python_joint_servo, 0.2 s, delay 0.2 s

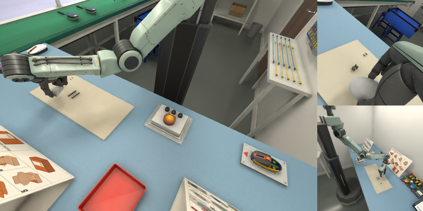R joints 61 41 59 -38 -112 117, 255 -600 81, -3 -16 -99, -99 11 2, 31, tips 19 21 149, 19 88 150, 8 54 76, -14 51 67. Torso joints 650. Base. Camera 746 -151 621, -64 6 -76, -4 99 11
arm.servo_j([1.068, 0.711, 1.031, -0.672, -1.958, 2.050])
arm.gripper.move(0.031)
arm.move_thumb(0.019, 0.021, 0.149)
arm.move_index(0.019, 0.088, 0.150)
arm.move_middle(0.008, 0.054, 0.076)
arm.move_ring(-0.014, 0.051, 0.067)
torso.move(0.650)
base.move(0.000, 0.000, 0.000)

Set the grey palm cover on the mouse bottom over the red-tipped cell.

arm.servo_j([0.984, 0.537, 1.419, -0.737, -1.961, 1.709])
arm.gripper.move(0.016)
arm.move_thumb(0.020, 0.032, 0.147)
arm.move_index(0.021, 0.078, 0.149)
arm.move_middle(0.008, 0.053, 0.076)
